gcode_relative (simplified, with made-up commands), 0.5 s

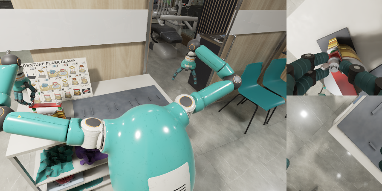R 324 -412 262, 0 0 -100, 67 74 0, 126, tips 0 -75 146, 12 74 147, -12 74 147. L 477 509 204, 0 0 -100, 74 -67 0, 14, tips 0 16 145, 12 -16 146, -12 -14 146. Base. Camera -376 249 810, 70 -36 -61, -41 -91 8

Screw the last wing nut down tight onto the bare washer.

T2 G91 G1 X1.8 Y-5.2 Z0.5 A-0.1 B0.1 C-50.6 S15.9
